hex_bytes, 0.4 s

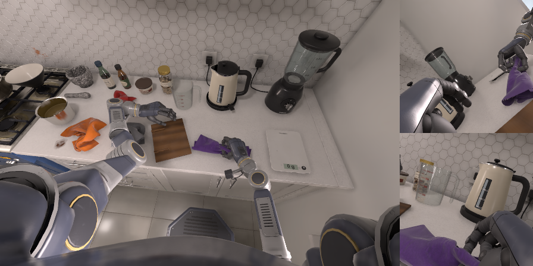R 107 628 329, -42 78 47, 1 -51 86, 6, tips 19 27 108, 20 52 110, 6 45 63, -10 42 56, -22 42 51. L -151 584 444, 67 75 1, -75 67 0, 60, tips 15 -9 124, 24 -84 125, 6 -84 125, -10 -40 66, -21 -39 59. Base. Head 6 57. Camera 1095, 0 84 54, 100 0 0

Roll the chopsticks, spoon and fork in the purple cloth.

8017A280A8867A7864FFF8008008008008008008008008008008008008008008008008008008008008005FD800800800800800800800800800800800800800800800800800800800800
